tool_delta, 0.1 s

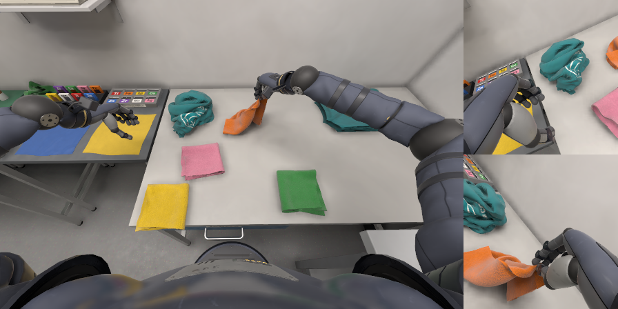R 110 426 554, -14 96 25, -46 -29 84, 0, tips 12 47 120, 23 55 125, 3 58 126, -12 50 122, -28 52 109. L -338 426 393, 32 95 5, 0 5 -100, 49, tips 15 -15 124, 21 -79 125, 4 -79 125, -12 -79 121, -28 -81 109. Base. Head 0 56. Camera 1428, 0 83 56, 100 0 0

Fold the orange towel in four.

R502511468499499504500t509531481i496478489m502486493r500500500l500500500 L523493508503509501503t500501500i500498500m500499500r500498500l500498500 B500500500
